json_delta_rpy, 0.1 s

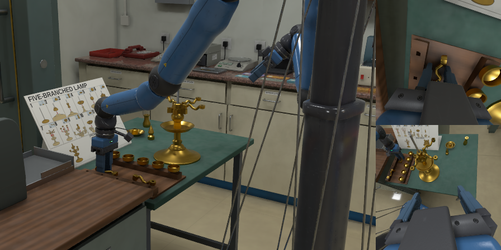R 384 -301 323, 58 40 -71, 56 -83 0, 94. L 595 245 23, 1 6 -100, 34 -94 -5, 32. Base. Camera -761 1186 673, 68 -68 -28, -70 -71 2

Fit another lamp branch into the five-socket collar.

{"left": {"grip": 0.00}}
